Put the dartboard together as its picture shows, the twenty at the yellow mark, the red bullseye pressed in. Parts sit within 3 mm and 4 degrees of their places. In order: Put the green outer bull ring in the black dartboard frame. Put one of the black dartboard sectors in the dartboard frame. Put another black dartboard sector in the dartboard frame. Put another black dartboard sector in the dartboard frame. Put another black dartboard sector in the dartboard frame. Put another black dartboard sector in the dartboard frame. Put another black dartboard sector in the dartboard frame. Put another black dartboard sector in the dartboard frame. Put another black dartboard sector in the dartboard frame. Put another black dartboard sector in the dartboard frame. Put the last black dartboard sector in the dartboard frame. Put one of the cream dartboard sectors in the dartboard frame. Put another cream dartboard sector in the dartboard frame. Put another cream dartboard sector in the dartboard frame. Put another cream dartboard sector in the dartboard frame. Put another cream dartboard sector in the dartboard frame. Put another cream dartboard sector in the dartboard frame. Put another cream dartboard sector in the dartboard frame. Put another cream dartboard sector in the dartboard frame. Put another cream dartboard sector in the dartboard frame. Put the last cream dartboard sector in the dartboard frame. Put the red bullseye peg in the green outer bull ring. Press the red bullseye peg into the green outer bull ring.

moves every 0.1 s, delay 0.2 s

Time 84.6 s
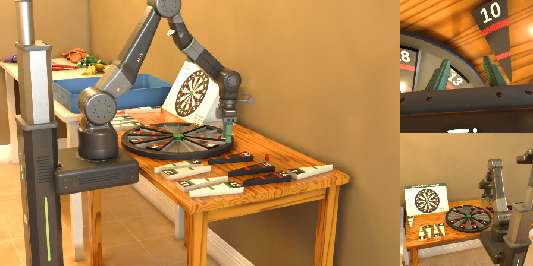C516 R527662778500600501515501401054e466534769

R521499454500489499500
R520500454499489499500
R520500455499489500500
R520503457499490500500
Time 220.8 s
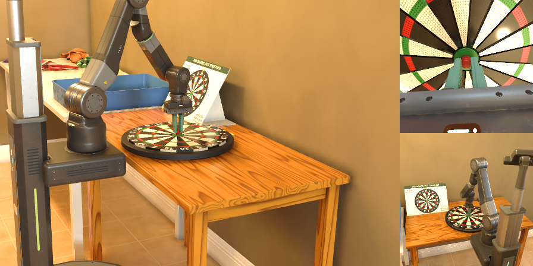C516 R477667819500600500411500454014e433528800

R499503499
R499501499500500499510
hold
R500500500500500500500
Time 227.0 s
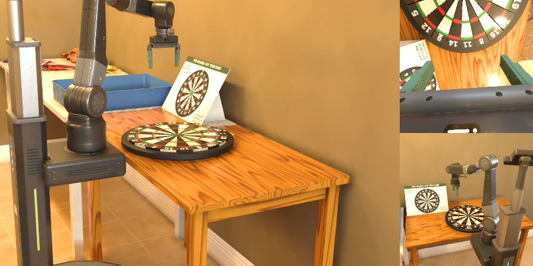C516 R461605850500600500411500454109e404516782

hold
hold
hold
hold
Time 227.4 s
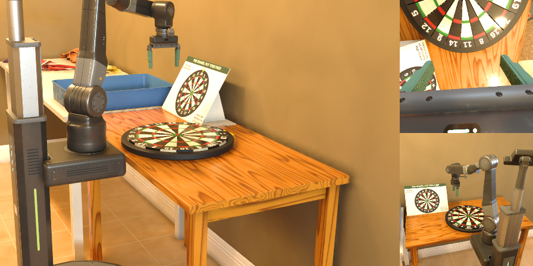C516 R461605850500600500411500454109e404516782

done
